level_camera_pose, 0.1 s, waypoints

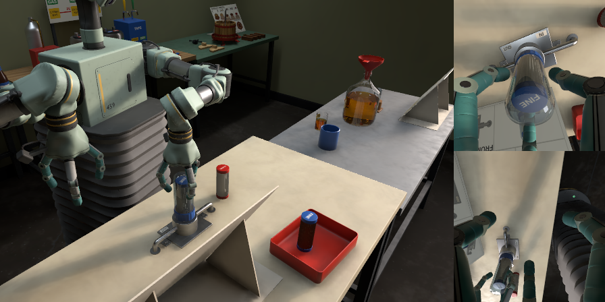R -335 483 685, 0 100 0, -37 0 93, 99, tips 0 -58 147, 50 29 146, -50 29 147. L -107 576 812, 0 100 0, 50 0 87, 60, tips 0 38 146, 33 -19 146, -33 -19 146. Base. Camera 724, 1 49 87, 100 -2 0
R416621421500600500463500593099t500500500i500500500m500500500 L473644453500600500550500587060t500500500i500500500m500500500 B500500500

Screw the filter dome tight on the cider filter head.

R416621421500600500464500593100i501500501m500501501 L473644453501600500545500589060t500499500i499500500
